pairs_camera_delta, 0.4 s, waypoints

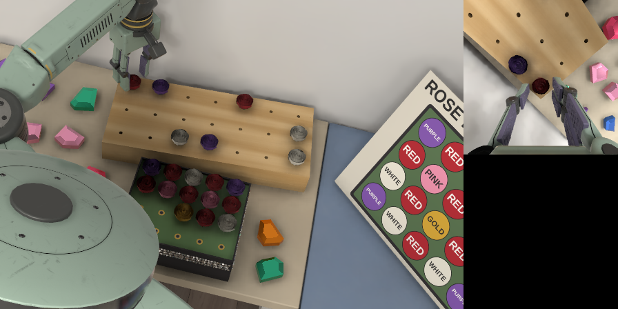R -198 -164 1551, -13 59 79, -77 44 -46, 42. Base. Camera 1261, 13 -59 -79

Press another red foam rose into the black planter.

position x=-2 y=+12 z=+15 grip=-19 | base forward=+0 left=+0 turn_left=+0.0
